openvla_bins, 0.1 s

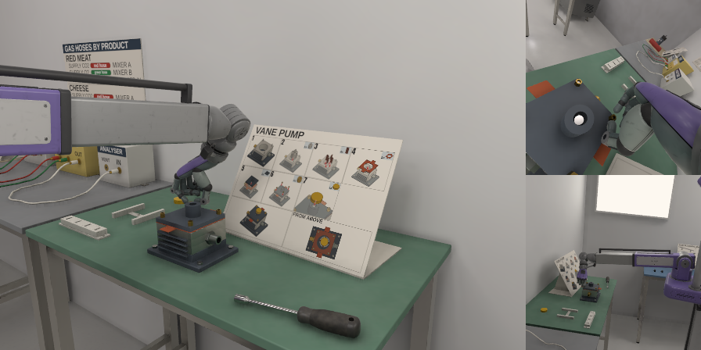R -171 74 1010, 3 97 23, -91 -7 41, 3, tips 17 32 104, 18 64 105, 6 36 86, -9 31 78, -18 32 70. Base. Camera 1235, -1 -97 -25

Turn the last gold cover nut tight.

127 128 128 131 85 115 10 128 128 128 128 128 128 128 128 128 128 128 128 128 128 128 128 128 128
